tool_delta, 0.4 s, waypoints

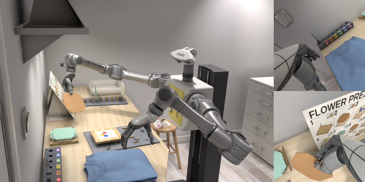R -436 571 1734, 38 73 -57, -62 66 43, 0, tips 17 42 134, 25 58 135, 6 58 135, -11 47 60. L 19 542 1011, 0 100 0, 96 0 27, 104, tips 9 10 133, 25 -112 135, 7 -113 135, -11 -113 131. Base. Camera 772, 1 30 95, 100 -2 0

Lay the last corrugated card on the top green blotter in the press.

R565476576515515524501t500511496i499494498m500495498r500500500 L500500500 B500500500
